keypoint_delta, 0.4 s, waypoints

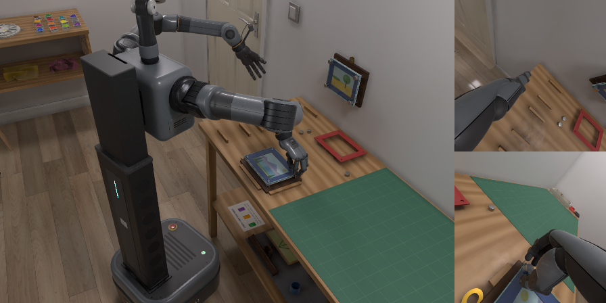R 269 1010 1194, 0 100 0, 66 0 -75, 27, tips 17 25 124, 25 68 125, 6 68 125, -13 40 67. L 157 839 1675, 56 50 -67, -22 -68 -69, 27, tips 58 -103 74, 33 -140 101, 6 -153 101, -22 -144 97. Base. Camera 1867, 0 61 79, 100 0 0

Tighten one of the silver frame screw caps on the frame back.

R499500499490500464512499535t500500500i500500500m500500500r500500499 L499500499502503504499497498t501500500i501497496m500501501r500500500 B500500501
